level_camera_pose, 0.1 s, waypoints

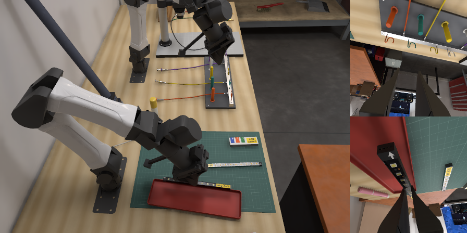R 18 683 390, 61 78 -14, 16 5 99, 11. L 131 567 830, 56 83 1, 1 -2 100, 35. Camera 720, -4 72 69, 100 5 0
R505671347561578486516505599011 L533642458556583501501498600035

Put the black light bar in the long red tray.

R502673340559579485519504598001 L533642457555583502500498600035
